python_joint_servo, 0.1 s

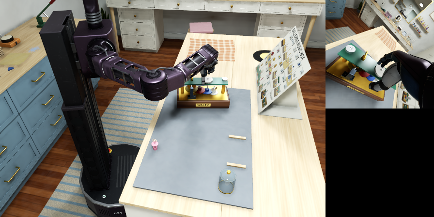R joints 94 52 -90 94 114 -61 -39, 519 -146 1041, 1 2 -100, 25 97 2, 54, tips 13 6 104, 20 73 106, 5 73 105, -9 34 55, -18 33 50. Torso joints 681. Base. Camera 282 -1135 1704, 3 77 -64, 100 -8 -5
arm.servo_j([1.633, 0.911, -1.566, 1.645, 1.998, -1.073, -0.682])
arm.gripper.move(0.054)
arm.move_thumb(0.013, 0.006, 0.104)
arm.move_index(0.020, 0.073, 0.106)
arm.move_middle(0.005, 0.073, 0.105)
arm.move_ring(-0.009, 0.034, 0.055)
arm.move_little(-0.018, 0.033, 0.050)
torso.move(0.681)
base.move(0.000, 0.000, 0.000)

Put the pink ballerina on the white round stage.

arm.servo_j([1.671, 1.102, -1.627, 1.837, 1.951, -1.006, -0.562])
arm.gripper.move(0.055)
arm.move_index(0.020, 0.073, 0.105)
arm.move_ring(-0.009, 0.033, 0.055)
